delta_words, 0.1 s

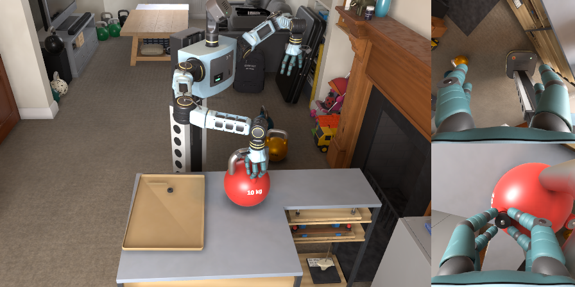R 179 958 1206, 0 100 0, -35 0 94, 14, tips 18 -15 132, 19 15 131, -19 15 131, -19 -18 132. L 407 733 1799, 0 100 0, -60 0 -80, 112, tips 19 66 131, 19 -66 131, -19 -66 131, -19 66 131. Base. Camera 1158, 1 56 83, 100 -2 0

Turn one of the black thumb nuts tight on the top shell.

R down 1 near 1 ccw 17 close 1t500500500i500500500m500500500r500502500 L right 0 B500500500
